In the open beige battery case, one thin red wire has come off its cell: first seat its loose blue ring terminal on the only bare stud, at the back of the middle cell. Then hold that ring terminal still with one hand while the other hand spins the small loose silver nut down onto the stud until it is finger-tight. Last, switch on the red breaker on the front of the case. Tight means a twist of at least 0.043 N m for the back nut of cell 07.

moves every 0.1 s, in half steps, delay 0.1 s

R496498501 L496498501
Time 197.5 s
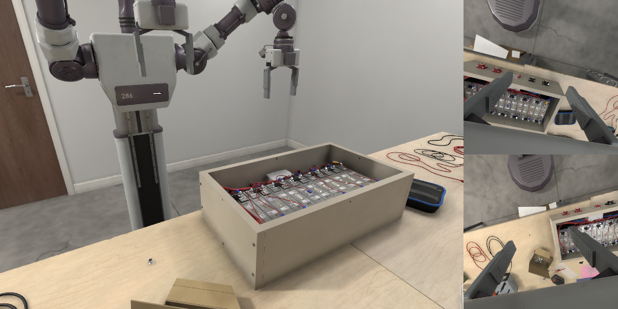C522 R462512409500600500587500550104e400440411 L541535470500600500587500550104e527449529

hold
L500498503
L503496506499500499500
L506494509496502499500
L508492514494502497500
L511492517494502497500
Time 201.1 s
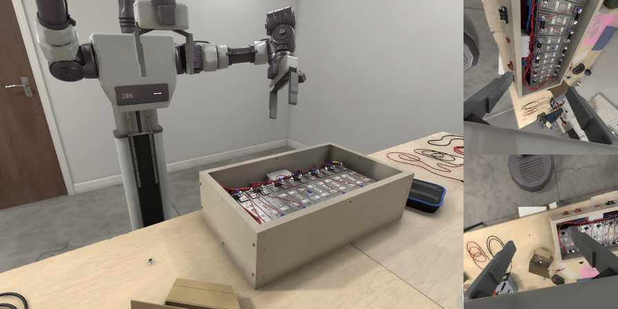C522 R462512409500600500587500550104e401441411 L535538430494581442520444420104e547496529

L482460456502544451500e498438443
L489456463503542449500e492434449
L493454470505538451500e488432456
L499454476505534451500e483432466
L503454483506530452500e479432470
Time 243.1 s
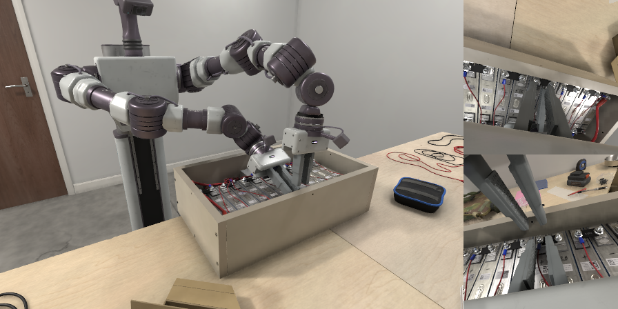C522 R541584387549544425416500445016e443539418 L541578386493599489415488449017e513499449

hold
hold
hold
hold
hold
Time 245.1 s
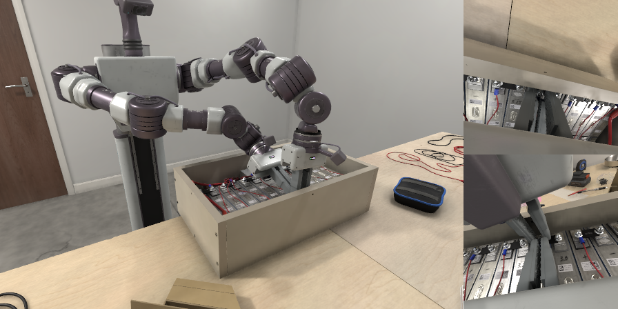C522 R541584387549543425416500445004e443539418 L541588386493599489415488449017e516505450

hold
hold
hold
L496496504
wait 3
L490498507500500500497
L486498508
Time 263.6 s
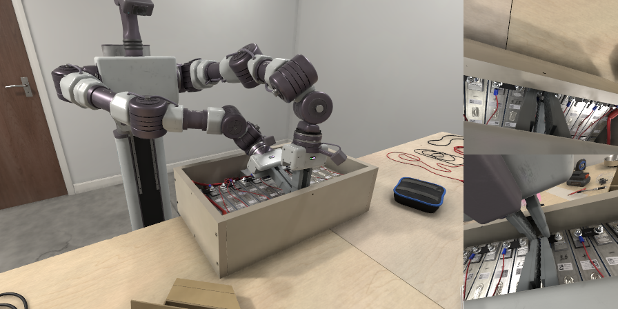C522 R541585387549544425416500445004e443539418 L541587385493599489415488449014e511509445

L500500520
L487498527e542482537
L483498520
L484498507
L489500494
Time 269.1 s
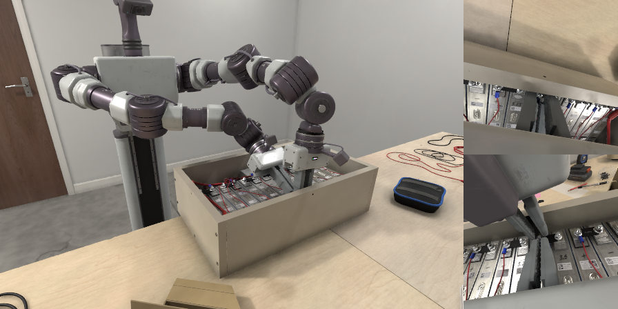C522 R541585387548549427417500445004e443538419 L542587385493599489415488449015e513508447

L483498520
L484498507
R496500499 L489500494
L494500486
L504498490
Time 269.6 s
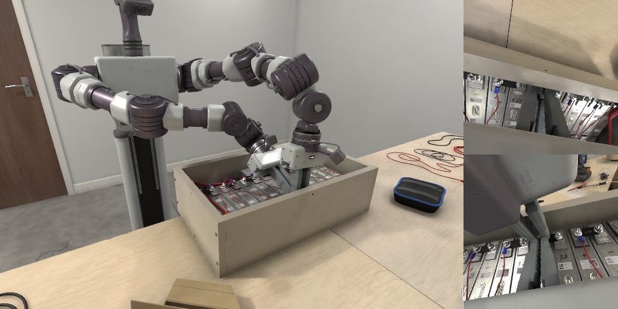C522 R541585387548549427416500445004e443538419 L541587385493599489415488448014e512509446

L508498503
L500500520
R496500501 L486500525
L481500521
R496498501 L484498507
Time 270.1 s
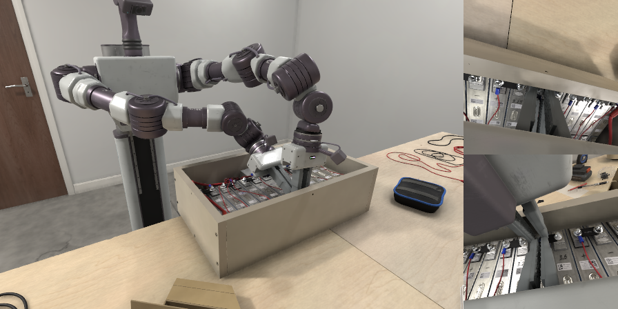C522 R541585387548549427416500445004e443538419 L541587387493599488415488449014e516508449

L487498496e475508477
L494498486
L504496490
L508498503
R499500501 L500500520e524494519
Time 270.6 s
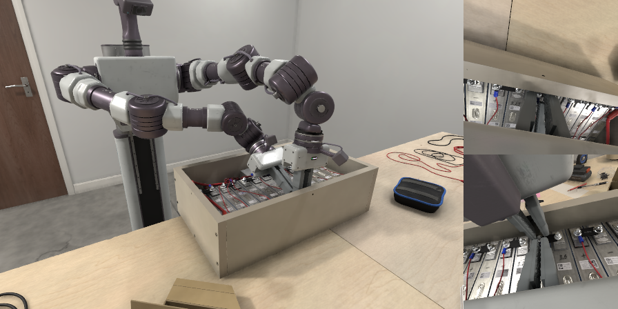C522 R541585387548549427416500445004e443538418 L542587385493599489415488449014e511510445

L487500527e542482537
L481498521
R494500500 L484500507
R494500497 L487500493
L494500486
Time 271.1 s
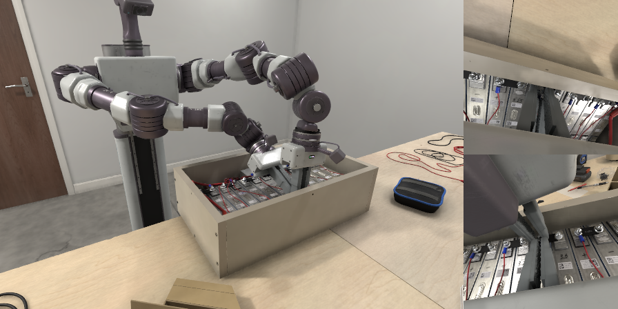C522 R541585387548549427416500445004e443539418 L541587386493599488415488448014e515507449

L504498490
R499500501 L508500503
L500500520
L487500527
L483498520
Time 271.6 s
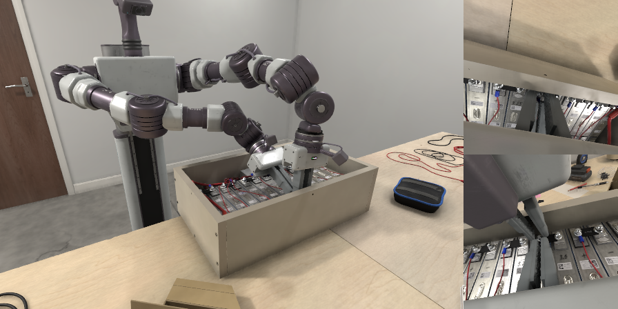C522 R541585387548549427416500445004e443538419 L541587386493599488415488449015e515507449

R496498499 L484498507
L487500493
L494498486
R496500499 L504498490e464528463
L508498503
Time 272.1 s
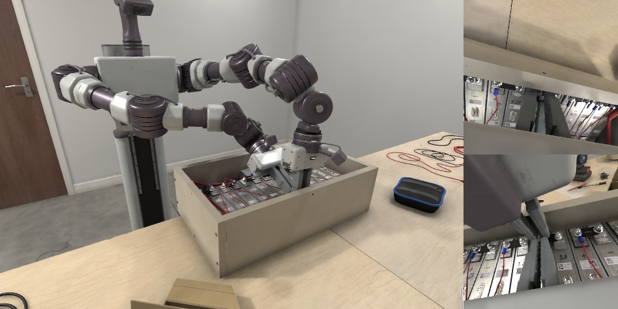C522 R541585387548549427416500445004e443538419 L541587385493599489415488449014e511510445

L500500520
L487500527e542482537
L483498522
L486498508
R494500497 L489500494
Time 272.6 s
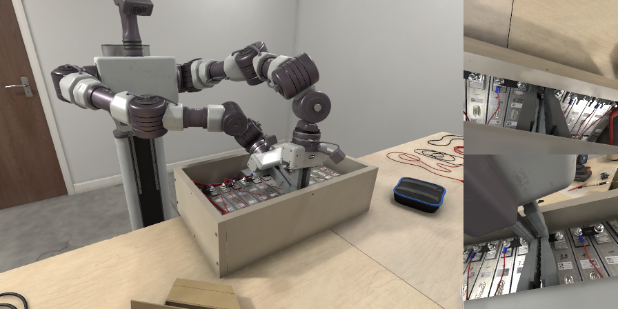C522 R541585387547549427416500446004e443539419 L541587387493599488415488449014e516507450

L493498484
L504498490
R497500500 L510498501
L501500513
L489500514
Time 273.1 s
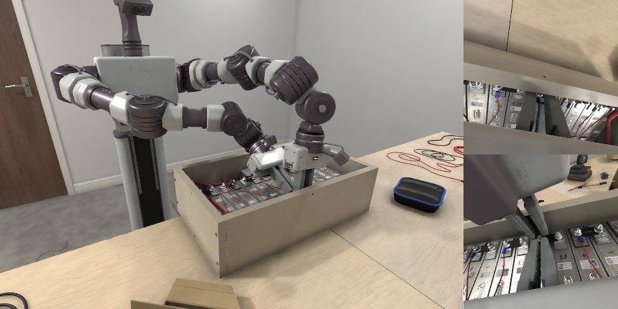C522 R541585387548549427416500445004e443538419 L542587385492599489415488449015e511509445

L487498513
hold
R496498499
hold
hold
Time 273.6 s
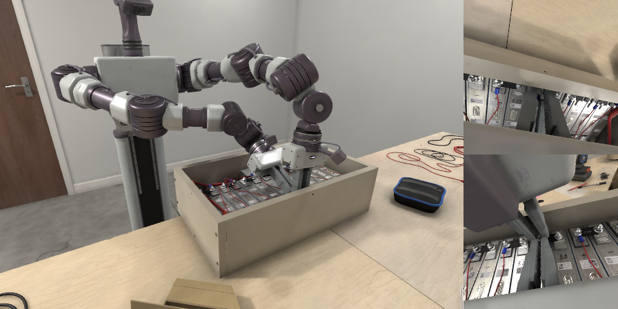C522 R541585387548549427416500445004e443538419 L541587386493599489415488449014e514508447

hold
hold
R497498500
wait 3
L494500506500486500503
L496500507500470500500
L497500508500462500500e517498514
Re499506501 L497500506499466499500e515494516
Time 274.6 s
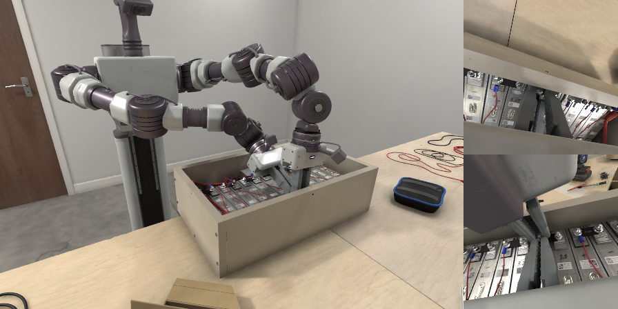C522 R541585387548549427416500445004e443538419 L541587386494599488423488438017e516508449

L496498504499478499500
hold
hold
L493500504501500501483
hold
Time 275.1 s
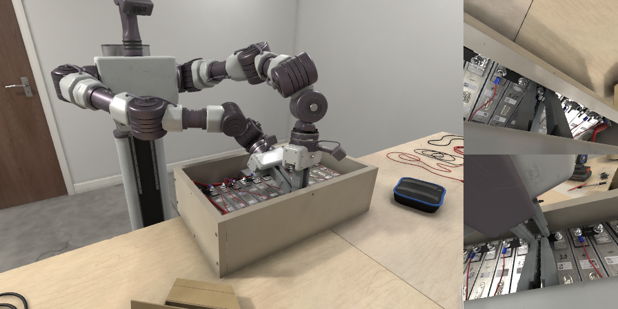C522 R541585387548549427416500445004e443539418 L541587386497599487431488428017e518507451

hold
L494498506
hold
hold
L494498506500504500500
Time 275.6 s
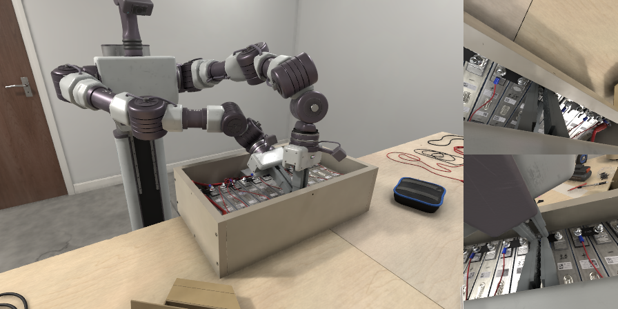C522 R541585387548549427416500445004e443539418 L541587386496599487432488428011e518507451

L493498504500516500500
L493498504500528500500
L493498504500536500500
L493498504500538500500
L493498504500538500500
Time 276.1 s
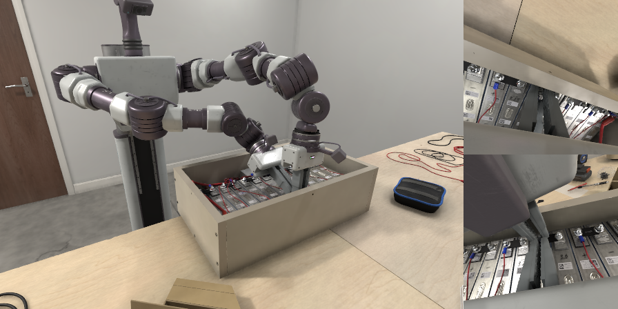C522 R541585387548549427416500445004e443539418 L541588386493599488419488443011e516507449

L493498504500536500500
L493498504499536499500
L493498504499536499500
L493498504500522500500
L494498506500508500510
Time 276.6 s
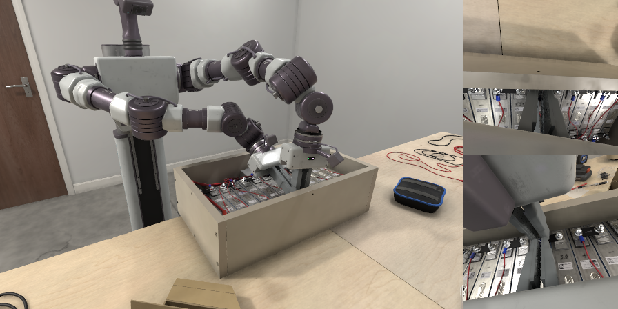C522 R541585387548549427416500445004e443539419 L540588386490599490405488471011e513506447

L494498506500502500505
L494498506
hold
L493498504500498500500
L494498506500486500500
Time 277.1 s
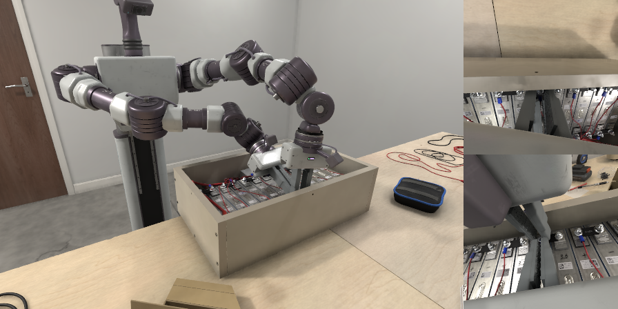C522 R541585387548549427416500445004e443539418 L541587386490599491405488473016e513506447

L494500506500472500500
L496500504500464500500
L497498506500464500500
L496498504500478500500
L496498504500490500500
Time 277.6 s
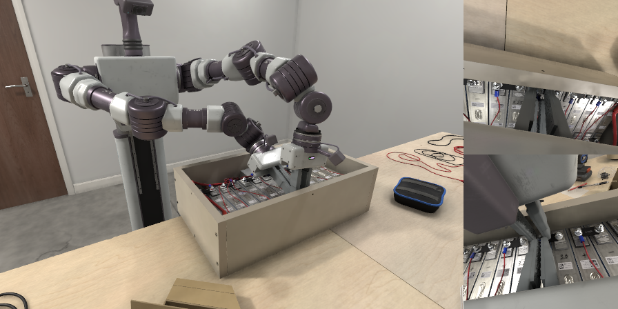C522 R541585387548549427416500445004e443539418 L541587386493599488414488450016e516506449

hold
hold
L490500507500500500497
L487500507
L492500497
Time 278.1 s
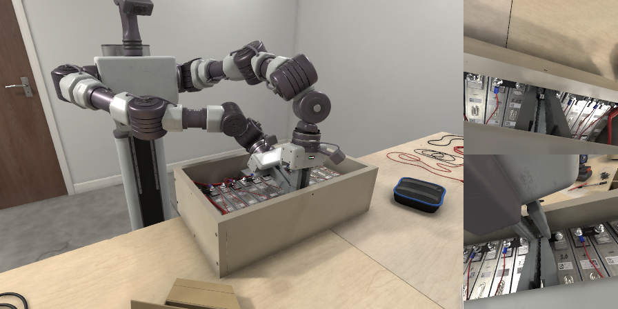C522 R541585387548549427416500445004e443539418 L540587386493599488415488448015e517506450

L497498489
L504496490
L507498501
L498500516
L488500525
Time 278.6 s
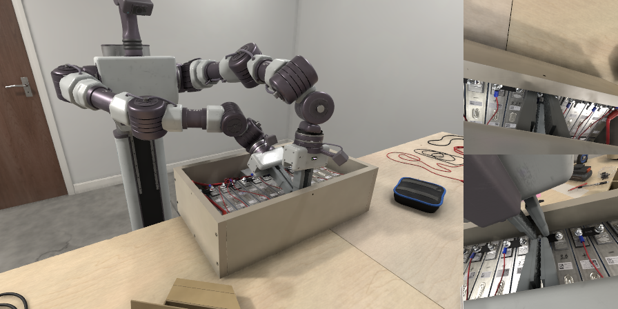C522 R541585387548549427417500445004e443539418 L542587385492599488415487449014e514508447

L483498520
R496500499 L484498507e499510496
L489500494e468522467
L494500486
L504498490
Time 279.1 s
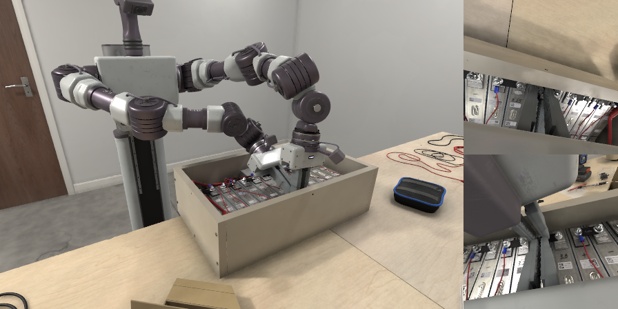C522 R541585387548549427416500445004e443539418 L541588386493599488416488448014e513509446

L508498503
R497500500 L498500518
L488500525e536482534
L484498521e531488529
R496498499 L484498507e504498504
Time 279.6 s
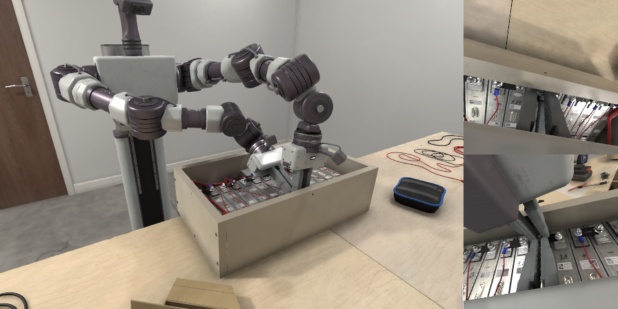C522 R541585387548549427416500445004e443539418 L541587386493599488415487449014e517507450

L489500494
L494498486
L504498490
R497500500 L508498503
L498500518
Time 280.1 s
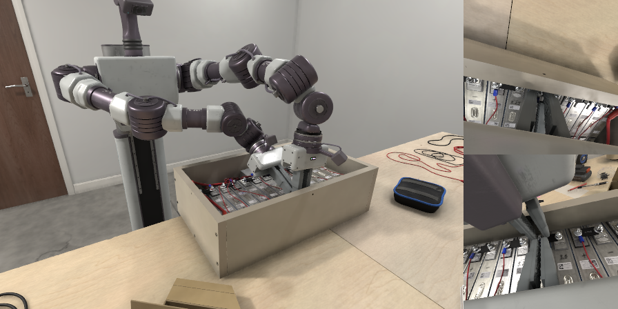C522 R541585387548549427416500445004e443539418 L542587385492599488415487448013e512509446

L488500525
L484498521
L484498507
R494500497 L489498494e473508476
L494498486
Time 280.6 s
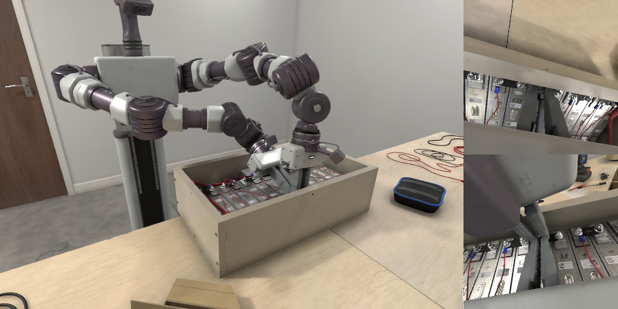C522 R541585387547549427416500445004e443539418 L541588387493599488415488448013e516507449

L503498489
R497500500 L508498500
L501500510
L491500514
L490500513
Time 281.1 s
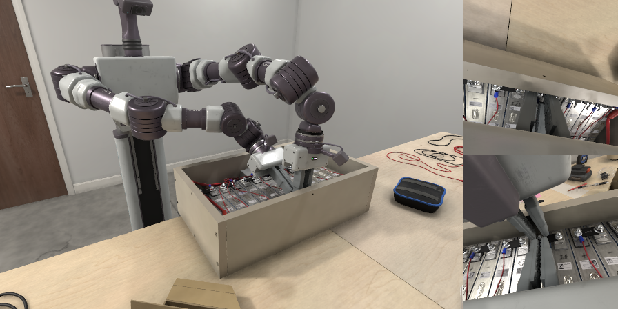C522 R541585387548549427416500445004e443539418 L541587385492599488415487449014e514508447

hold
L494498506
hold
hold
L496498504500486500503
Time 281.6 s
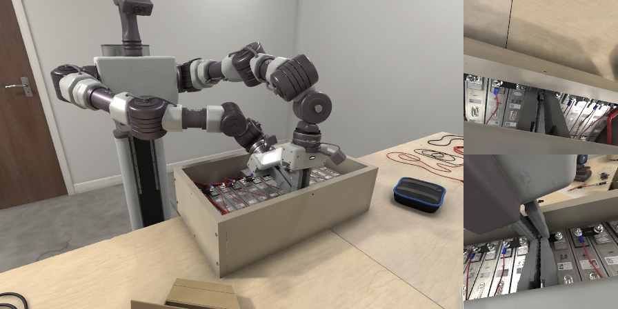C522 R541585387548549427416500445004e443539418 L541587386493599488415488448013e515508448

L497498506500472500500
L497500506500464500500
L497500506500466500500
L496500504501478499500
hold
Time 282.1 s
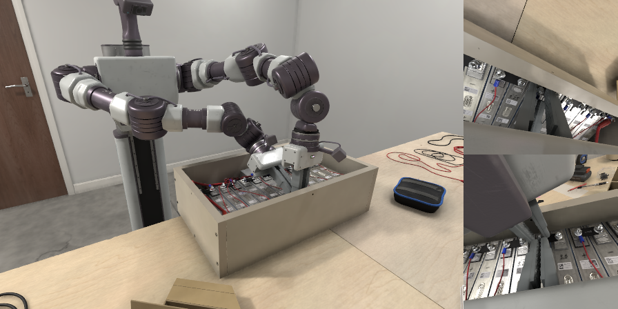C522 R541585387548549427416500445004e443539418 L541587386496599487430487430016e517508450

hold
L493498504500500500484
hold
hold
hold
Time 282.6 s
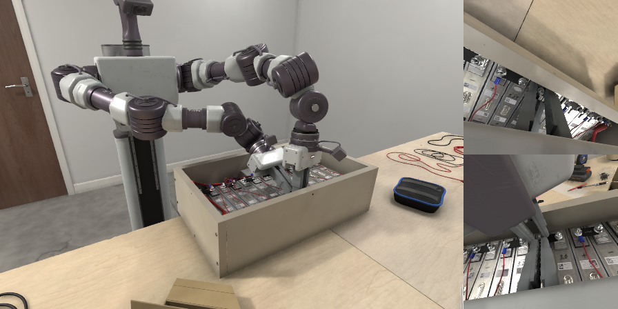C522 R541585387548549427416500445004e443539418 L541587386496599487431488428012e517508450

hold
hold
L494498506500504500500
L494498506500516500500
L493498504500528500500e486498489
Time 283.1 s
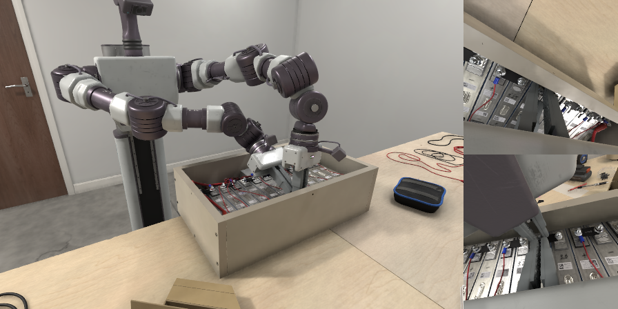C522 R541585387548549427416500445004e443539418 L541587386496599487430488429011e517508450

L493498504500536500500
L493498504500538500500
L493498504500538500500
L493498504500538500500
L493498504500538500500
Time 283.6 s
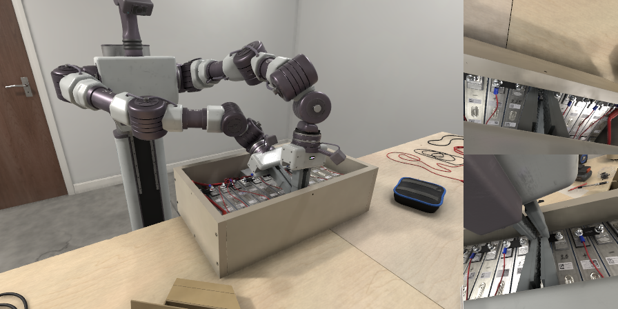C522 R541585387548549427416500445004e443539418 L541587386492599489412488454011e514507448

L493498504500536500500
L494498506500524500500
L494498506500510500510
L494498506500502500505
hold
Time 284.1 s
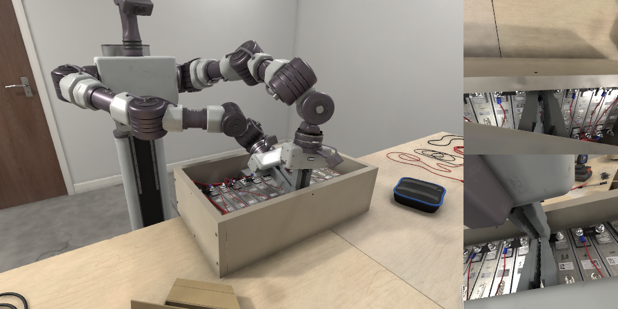C522 R541585387548549427416500445004e443539418 L540587386490599490405488472013e513506447

hold
L493498504500498500500
L494500506500486500500
L496500504500472500500
L496500504500464500500
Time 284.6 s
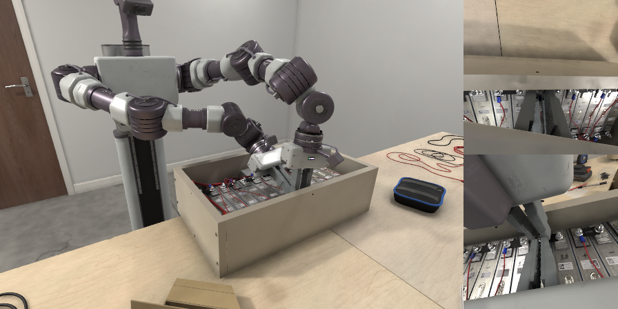C522 R541585387548549427416500445004e443539418 L541587386491599489408487464016e514507448

L497498506500466500500
L496498504500478500500
hold
hold
hold
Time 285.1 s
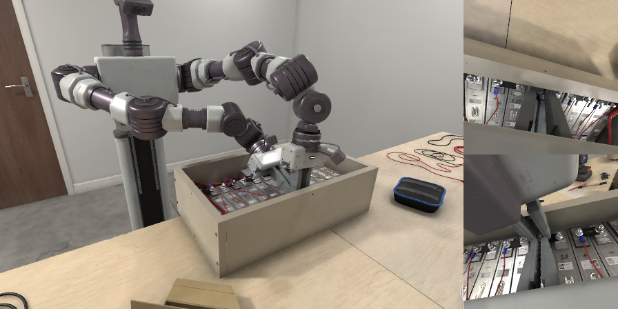C522 R541585387548549427416500445004e443539418 L541587386493599488415487449016e515507449

hold
hold
L497498506501484499500
L497498506501470499500
L499500504500464500500
L497500506500466500500
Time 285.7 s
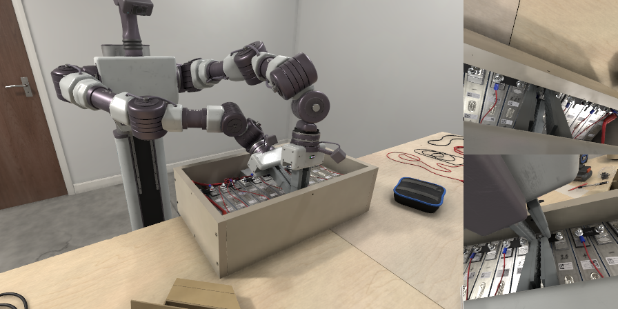C522 R541585387548549427416500445004e443539418 L541587386495599487425488436016e517507450

L496500504500478500500
hold
hold
L493498504500500500484
hold
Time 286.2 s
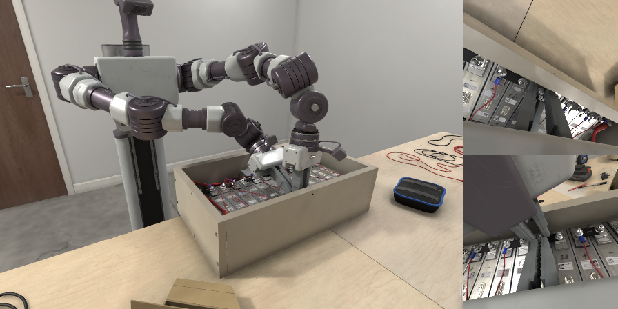C522 R541585387548549427417500445004e443539418 L542587386496599487431488428015e518507451

hold
hold
hold
hold
L494498506500504500500
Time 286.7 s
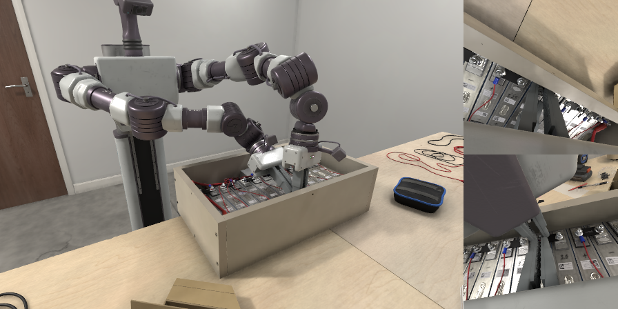C522 R541585387548549427416500445004e443539418 L541587386496599487431488428011e518507451

L494498506500516500500
L493498504500528500500
L493498504500536500500
L493498504500538500500
L493498504501538499500
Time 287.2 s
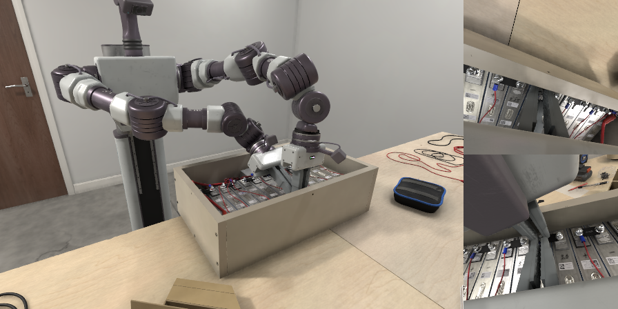C522 R541585387548549427416500445004e443539418 L541587386493599488417487445011e516507449

L493498504501538499500
L493498504500538500500
L493498504500536500500
L494498506500524500500
L494498506500510500510
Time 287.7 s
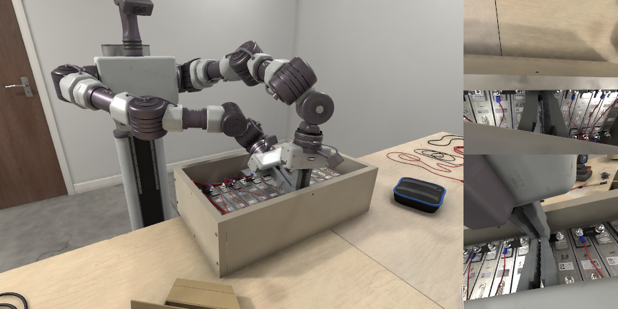C522 R541585387548549427416500445004e443539418 L540587386490599491405488471011e512507446

L494498506499502499505
L494498506
hold
L494500506501498501500
L494500506501486501500
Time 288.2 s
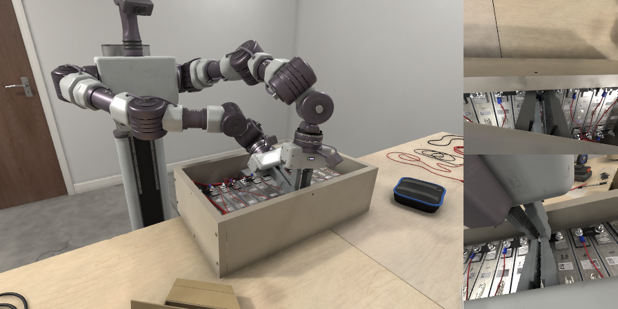C522 R541585387548549427416500445004e443539418 L541587386490599491405488472016e513507447

L496498504500472500500
L496498504500464500500
L497498506500462500500
L497500506500464500500
L497500506500464500500
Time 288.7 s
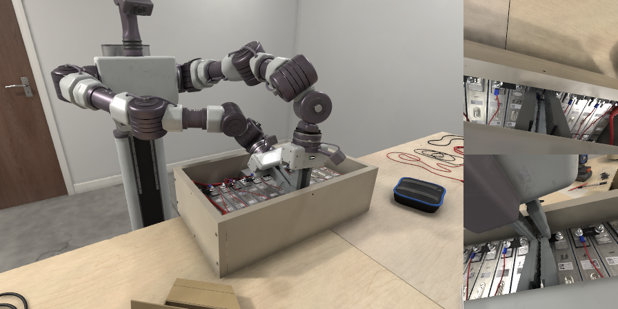C522 R541585387548549427416500445004e443539418 L541587386493599488417488446016e515507449

L497500506500464500500
L499498504500466500500
L496498504500478500500
hold
hold
